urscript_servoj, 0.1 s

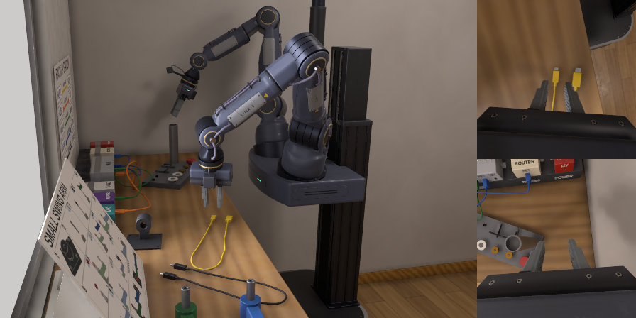R joints 30 -2 14 118 -18 35 -7, 416 -340 200, 44 -1 -90, -2 -100 0, 40. L joints 48 29 33 107 -28 55 -110, 390 315 57, -9 -25 -97, -94 35 0, 27. Torso joints 430. Base. Camera 646 1603 548, -24 -93 -27, -97 24 1
servoj([0.5292, -0.0424, 0.2476, 2.0609, -0.3094, 0.6033, -0.1280]) # right
rq_move(162) # right
servoj([0.8334, 0.5145, 0.5677, 1.8593, -0.4869, 0.9540, -1.9253]) # left
rq_move(192) # left
set_torso([0.430])
set_base([0.000, 0.000, 0.0000])

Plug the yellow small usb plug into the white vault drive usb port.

servoj([0.8319, 0.5189, 0.5640, 1.8619, -0.4902, 0.9470, -1.9199]) # left
set_base([0.000, 0.000, -0.0004])
